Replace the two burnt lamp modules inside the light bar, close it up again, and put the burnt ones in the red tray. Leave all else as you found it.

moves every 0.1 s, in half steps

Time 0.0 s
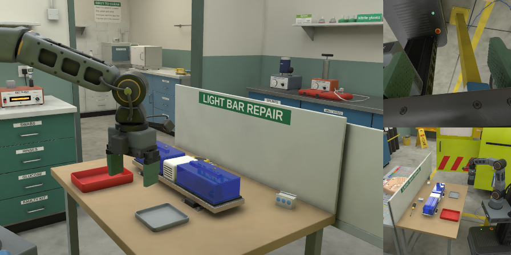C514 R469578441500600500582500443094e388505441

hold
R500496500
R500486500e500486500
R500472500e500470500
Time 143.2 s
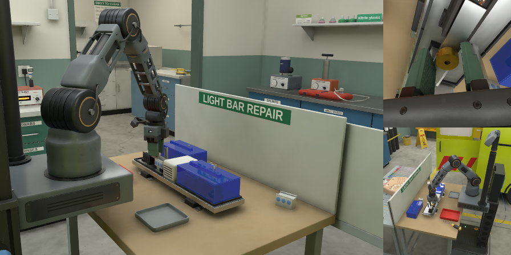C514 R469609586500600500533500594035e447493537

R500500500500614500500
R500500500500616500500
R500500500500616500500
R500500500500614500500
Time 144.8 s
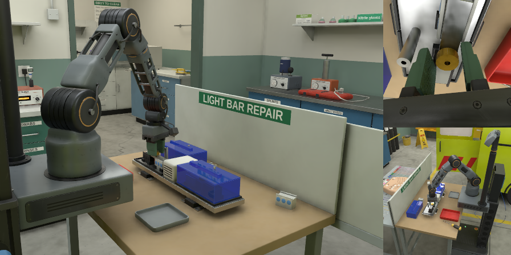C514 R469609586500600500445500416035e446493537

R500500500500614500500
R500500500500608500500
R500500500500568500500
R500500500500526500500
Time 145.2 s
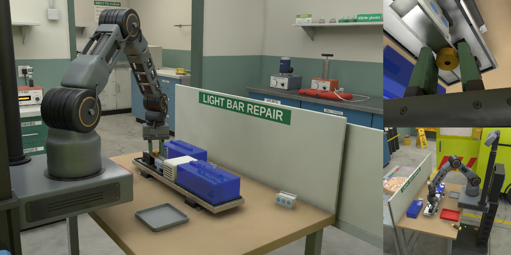C514 R469609586500600499402500482025e446493538

hold
hold
R500500500500498500495
hold
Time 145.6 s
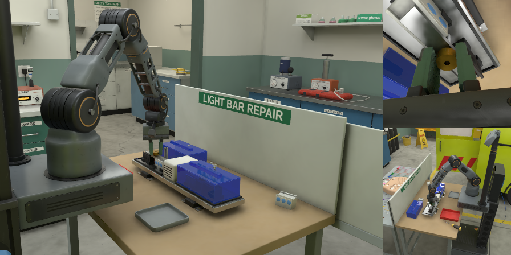C514 R469609586500600499401500484024e446493538

hold
R500500500500454500500
R500500500500406500500
R500500500500386500500
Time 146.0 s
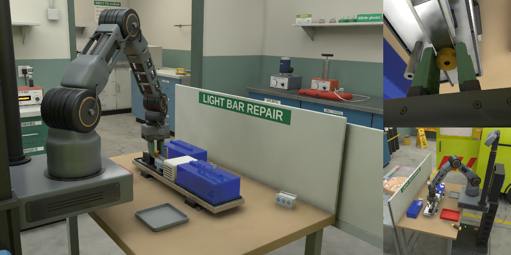C514 R469609586500600499417500444024e446493538

R500500500500386500500
R500500500500386500500
R500500500500386500500
R500500500500386500500
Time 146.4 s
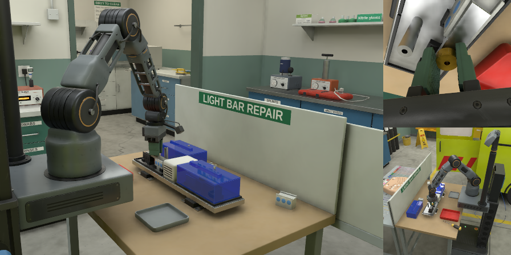C514 R469609586500600500487500401024e446493537

R500500500500386500500
R500500500500386500500
R500500500500386500500
R500500500500386500500
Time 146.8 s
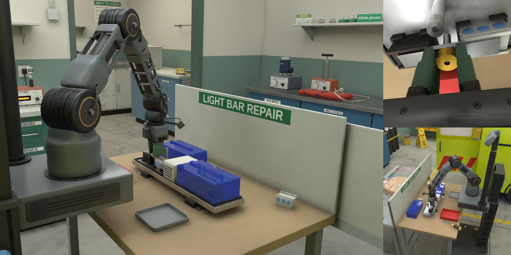C514 R469609586500600500565500424024e446493537

R501500498500386500500
R501500498500384500500
R500500500500384500500
R500500500500386500500
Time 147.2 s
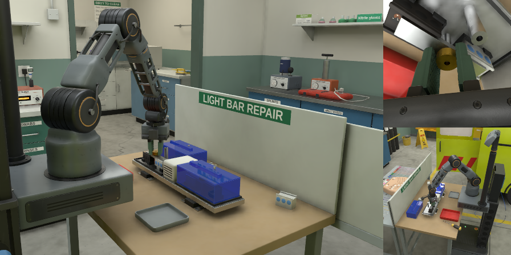C514 R469609586500600500600500498024e446493537

R500500500500386500500
R500500500500386500500
R500500500500386500500
R500500500500386500500
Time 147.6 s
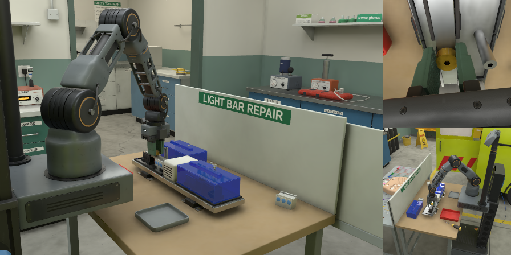C514 R469609586500600500575500566024e446493537

R500500500500386500500
R501500498500386500500
R501500498501384498500
R501500498501384498500
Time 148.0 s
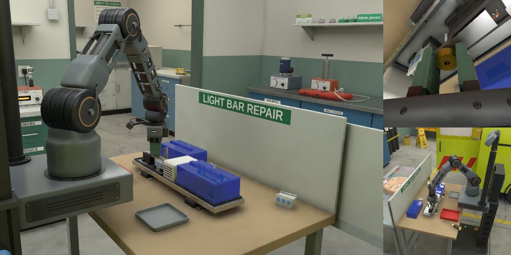C514 R469609586500600500490500600024e446493537

R500500500500386500500
R500500500500386500500
R500500500500392500511
R500500500500430500500
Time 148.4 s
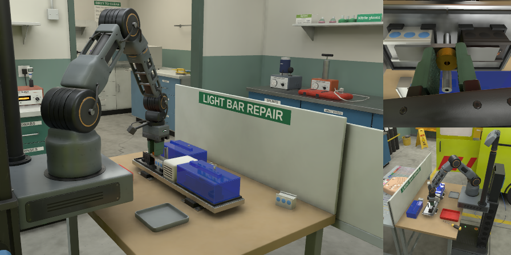C514 R469609586500600499423500563024e446493537

R500500500500478500500
R500500500500540500500
R500500500500590500500
R501500498500614500500
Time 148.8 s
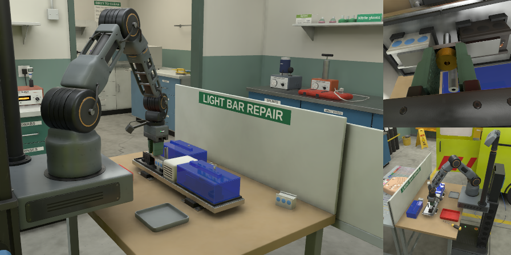C514 R469609586500600500452500588024e446493537

R501500498500616500500
R501500498500616500500
R502498501500616500500
R499498502500616500500
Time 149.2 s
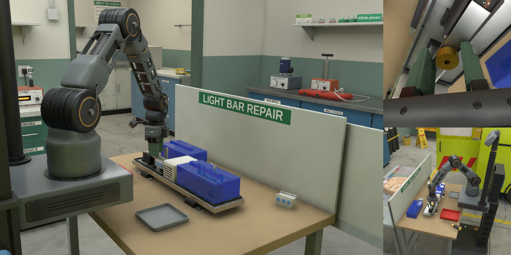C514 R469609586500600500524500597035e447493537

R500500500500616500500
R500500500500616500500
R500500500500618500500
R500500500500618500500
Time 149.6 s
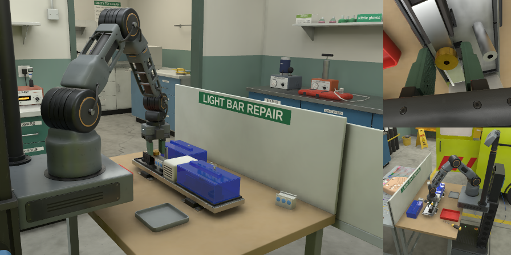C514 R469609586500600500594500535035e446493537

R500500500500616500500
R500500500500616500500
R500500500500616500500
R500500500502616501500
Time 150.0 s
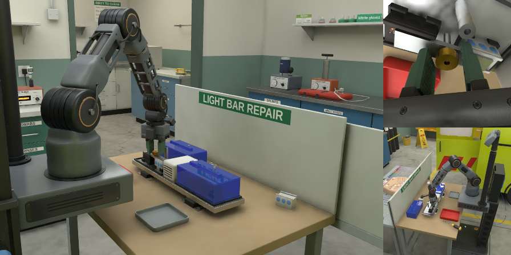C514 R469609586501600500588499452035e446493537

R500500500502616501500
R501500498500616500500
R500500500499616502500
R500500500500616500500
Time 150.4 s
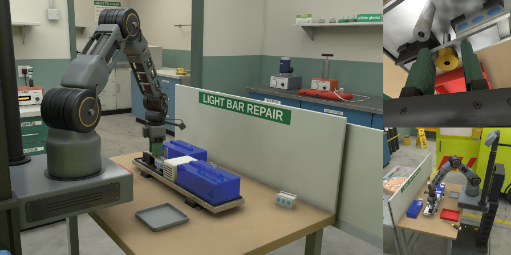C514 R469609586500600500532500405035e446493537

R500500500500616500485
R500500500500616500500
R500500500500608500500
R500500500500568500500
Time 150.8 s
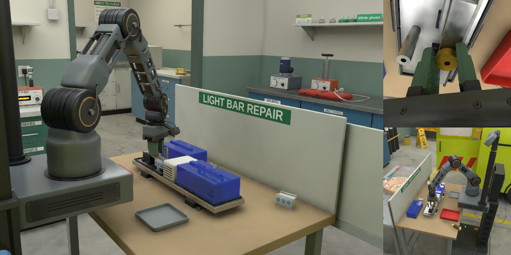C514 R469609586500600499451499413024e446493537

R500500500502526501500
hold
R500500500500500500495
hold
hold
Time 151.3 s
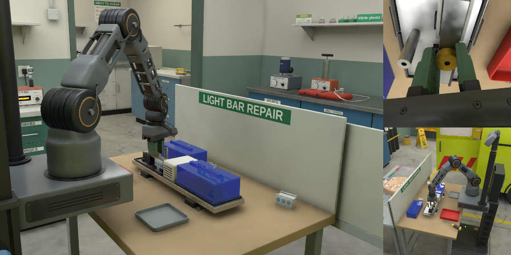C514 R469609586500600500441500419024e447493537

R500500500500452500500
R500500500500404500500
R500500500501386498500
R500500500501384498500
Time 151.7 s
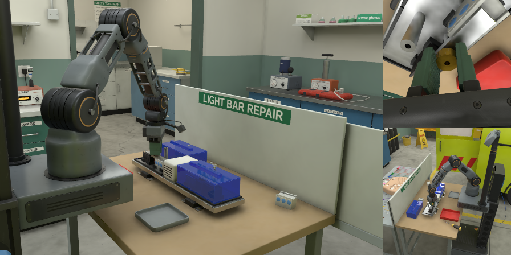C514 R469609586500600500503500400024e446493537

R500500500500384500500
R500500500500384500500
R500500500500384500500
R500500500500384500500
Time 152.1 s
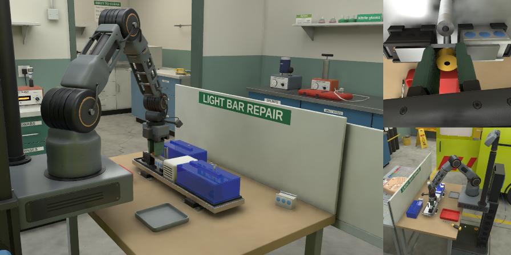C514 R469609586500600500570500429024e446493537

R501500498500384500500
R501500498500384500500
R501500498500384500500
R501500498500382500500
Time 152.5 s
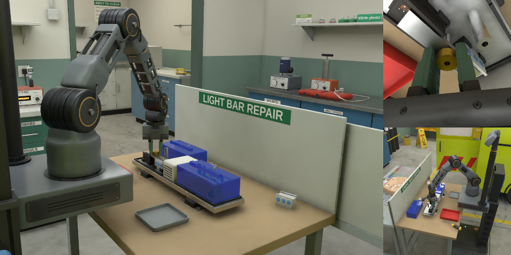C514 R469609586500600500599500517024e446493537

R501500498500382500500
R501500498500384500500
R501500498500384500500
R501500498500384500500
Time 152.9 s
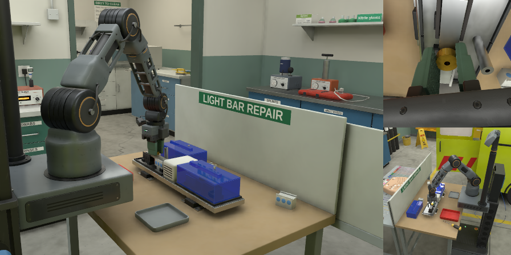C514 R469609586500600500560500580024e446493537

R501500498500384500500
R503500499500384500500
R503500499500384500500
R503500499500384500500
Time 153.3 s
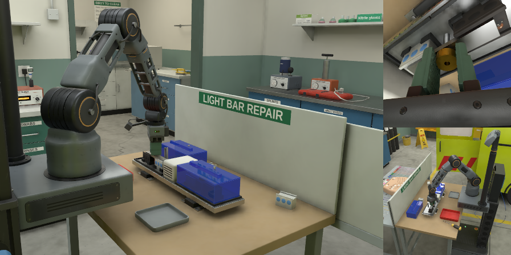C514 R469609586500600500469500595024e446493537

R503500499500384500500
R502500501500390500500
R502500501501430498500
hold
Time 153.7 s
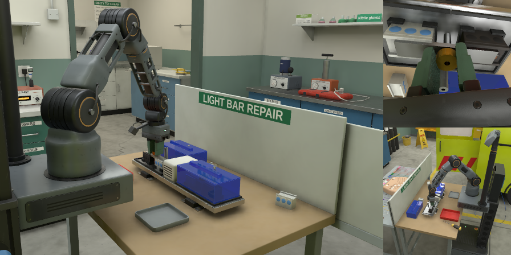C514 R469609586500600500419500559024e446493537

R500500500500496500500
hold
hold
R500494500
